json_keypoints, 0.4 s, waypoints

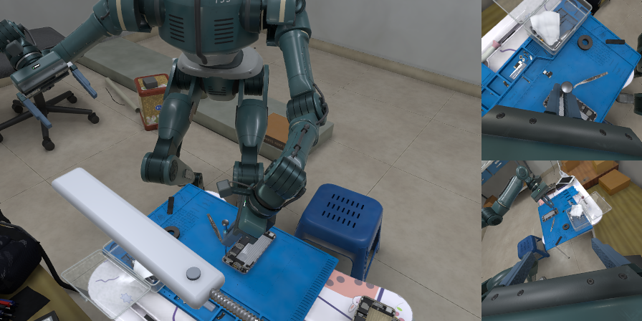R 435 -238 755, 34 72 -60, 78 -57 -24, 110. L 602 151 569, -1 -49 -87, -100 3 -1, 9. Camera 1133 235 1196, -78 -9 -61, -13 99 2
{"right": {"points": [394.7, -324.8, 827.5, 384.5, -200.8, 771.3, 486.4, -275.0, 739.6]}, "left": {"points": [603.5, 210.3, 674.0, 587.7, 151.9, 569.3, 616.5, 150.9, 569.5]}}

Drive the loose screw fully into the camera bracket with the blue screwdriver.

{"right": {"points": [394.6, -324.8, 827.5, 384.5, -200.8, 771.4, 486.4, -275.0, 739.7]}, "left": {"points": [559.8, 195.8, 674.8, 589.4, 143.5, 570.5, 605.0, 156.0, 570.6]}}
